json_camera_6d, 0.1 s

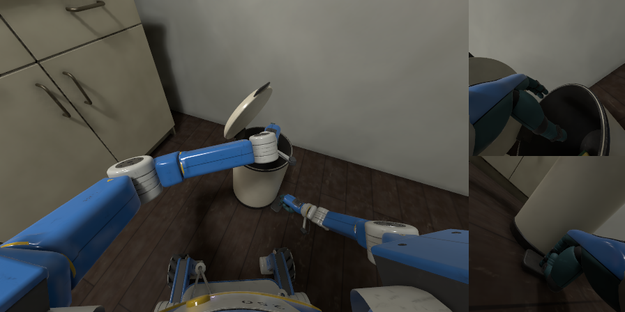R 235 248 913, -31 36 88, -56 -82 13, 0, tips 21 44 81, 17 48 125, 7 44 75. L 141 -45 686, 10 35 93, -27 91 -31, 85, tips 15 3 125, 21 -96 126, 4 -97 125. Base. Head -3 50. Camera 885, 0 -64 -77
{"right": {"position": [0.235, 0.248, 0.913], "rotation": [-0.767, 0.452, -0.455, -0.560, -0.818, 0.132], "gripper": 0.000, "thumb": [0.021, 0.044, 0.081], "index": [0.017, 0.048, 0.125], "middle": [0.007, 0.044, 0.075]}, "left": {"position": [0.141, -0.045, 0.686], "rotation": [0.956, 0.223, -0.190, -0.274, 0.909, -0.315], "gripper": 0.085, "thumb": [0.015, 0.003, 0.125], "index": [0.021, -0.096, 0.126], "middle": [0.004, -0.097, 0.125]}, "base": [0.000, 0.000, 0.000], "head": [-0.051, 0.871]}

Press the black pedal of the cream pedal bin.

{"right": {"position": [0.236, 0.253, 0.914], "rotation": [-0.769, 0.451, -0.454, -0.562, -0.815, 0.141], "gripper": 0.000, "thumb": [0.021, 0.044, 0.081], "index": [0.017, 0.044, 0.124], "middle": [0.007, 0.044, 0.075]}, "left": {"position": [0.141, -0.045, 0.686], "rotation": [0.956, 0.223, -0.190, -0.274, 0.908, -0.316], "gripper": 0.085, "thumb": [0.015, 0.004, 0.125], "index": [0.021, -0.097, 0.126], "middle": [0.004, -0.097, 0.125]}, "base": [0.000, 0.000, 0.000], "head": [-0.051, 0.871]}
